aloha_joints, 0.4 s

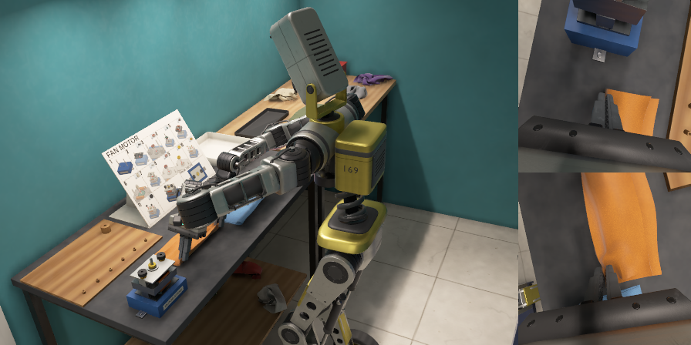R joints 63 0 -82 90 -119 75 -3, 364 158 27, 5 37 -93, 100 -3 4, 8. L joints 88 67 -111 119 64 -88 -34, 368 358 27, 4 37 -93, 100 -2 4, 2. Torso joints 427. Base. Camera -476 1312 970, 44 -76 -47, -88 -47 -7
[1.543, 1.164, -1.936, 2.072, 1.110, -1.528, -0.594, 0.02, 1.095, 0.005, -1.435, 1.565, -2.072, 1.304, -0.049, 0.07, 0.427, 0.000, 0.000, 0.000]

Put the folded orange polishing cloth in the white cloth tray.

[1.577, 1.171, -1.907, 2.076, 1.148, -1.568, -0.621, 0.00, 1.130, 0.003, -1.406, 1.569, -2.037, 1.335, -0.053, 0.06, 0.427, 0.000, 0.000, -0.001]
